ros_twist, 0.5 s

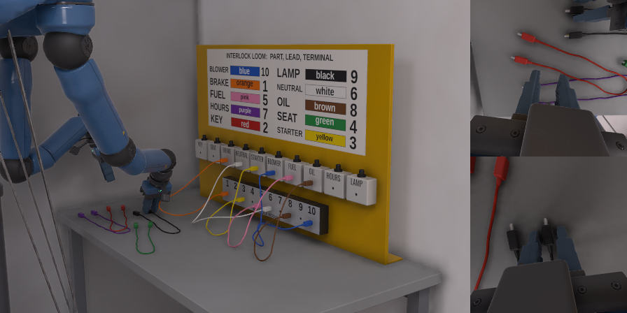R 491 219 18, -3 51 -86, 100 4 0, 24. L 375 290 135, 25 -4 -97, -17 -98 0, 24. Base. Camera -450 -1723 596, 55 82 -18, 83 -56 -2

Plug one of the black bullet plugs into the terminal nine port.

right_twist: {linear: {x: -0.003, y: -0.001, z: 0.009}, angular: {x: 0.00, y: 0.00, z: 0.00}}
right_gripper: {position: 0.000}
left_twist: {linear: {x: 0.000, y: 0.000, z: 0.000}, angular: {x: 0.00, y: 0.00, z: 0.00}}
left_gripper: {position: 0.024}
cmd_vel: {linear: {x: 0.000, y: 0.000}, angular: {z: 0.000}}
